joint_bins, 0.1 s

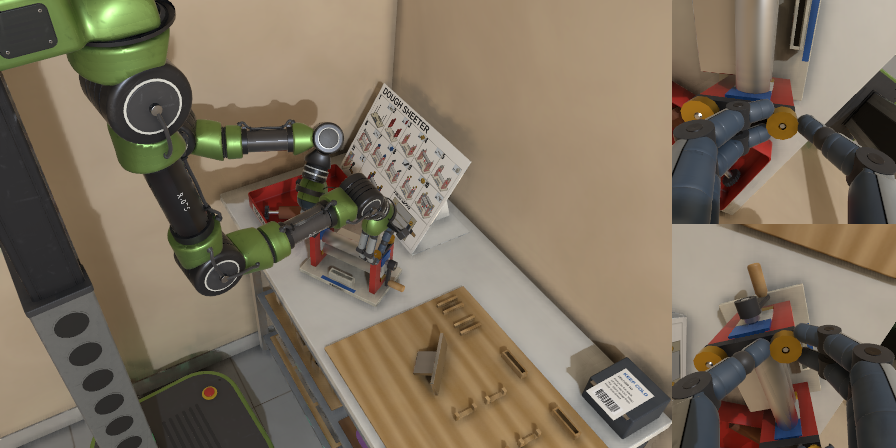R joints -3 2 90 11 -54 163, 545 -183 151, -1 0 -100, -96 -29 1, 19, tips 0 -19 145, 12 17 146, -12 18 146. L joints -25 19 69 33 -111 57, 469 -24 151, 0 -1 -100, -89 -45 0, 19, tips 0 19 145, 12 -17 146, -12 -18 146. Torso joints 830. Base. Camera -94 -996 1223, 39 61 -69, 84 -55 0

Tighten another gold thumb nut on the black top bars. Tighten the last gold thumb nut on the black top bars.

134 133 122 153 109 82 52 128 127 128 128 129 127 128 130 127 130 120 139 135 148 160 50 128 130 128 128 127 128 128 127 128 128 128 128 128
